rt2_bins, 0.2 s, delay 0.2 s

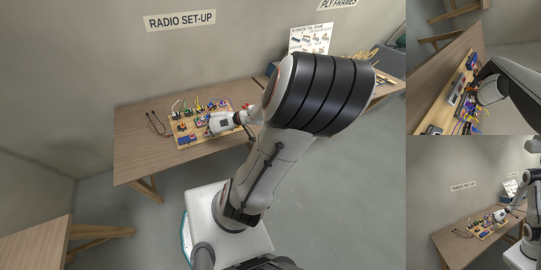R 502 -47 79, 67 6 -74, -10 99 -1, 0, tips 21 54 176, 23 82 177, 10 64 89, -14 60 80, -31 60 72. Base. Camera 12 138 715, 57 -14 -81, -25 -97 0

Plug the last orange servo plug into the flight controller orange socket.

0 134 129 160 128 128 128 255 128 128 128 128 128 128 128 128 128 128 128 128 128 128 128 128 128 128
